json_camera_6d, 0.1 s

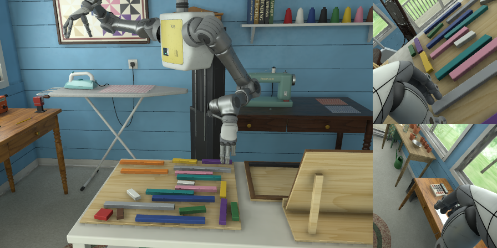R -570 -474 1653, 1 95 31, -84 18 -51, 104, tips 9 -10 133, 25 112 135, 7 113 135, -11 113 131. L 163 144 1300, 4 92 38, 12 -38 91, 29, tips 15 -28 134, 26 -73 135, 7 -74 135, -11 -44 71. Base. Camera 604, -2 -95 -31
{"right": {"position": [-0.570, -0.474, 1.653], "rotation": [0.541, 0.257, -0.801, -0.841, 0.181, -0.510], "gripper": 0.104, "thumb": [0.009, -0.010, 0.133], "index": [0.025, 0.112, 0.135], "middle": [0.007, 0.113, 0.135], "ring": [-0.011, 0.113, 0.131]}, "left": {"position": [0.163, 0.144, 1.300], "rotation": [-0.992, -0.015, 0.129, 0.125, -0.385, 0.915], "gripper": 0.029, "thumb": [0.015, -0.028, 0.134], "index": [0.026, -0.073, 0.135], "middle": [0.007, -0.074, 0.135], "ring": [-0.011, -0.044, 0.071]}, "base": [0.000, 0.000, 0.000]}

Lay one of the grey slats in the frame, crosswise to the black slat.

{"right": {"position": [-0.571, -0.473, 1.653], "rotation": [0.541, 0.257, -0.801, -0.841, 0.182, -0.510], "gripper": 0.104, "thumb": [0.009, -0.010, 0.133], "index": [0.025, 0.112, 0.135], "middle": [0.007, 0.113, 0.135], "ring": [-0.011, 0.113, 0.131]}, "left": {"position": [0.109, 0.148, 1.298], "rotation": [-0.991, -0.026, 0.135, 0.135, -0.348, 0.928], "gripper": 0.029, "thumb": [0.015, -0.028, 0.134], "index": [0.026, -0.074, 0.135], "middle": [0.007, -0.073, 0.135], "ring": [-0.011, -0.044, 0.071]}, "base": [0.000, 0.000, 0.000]}
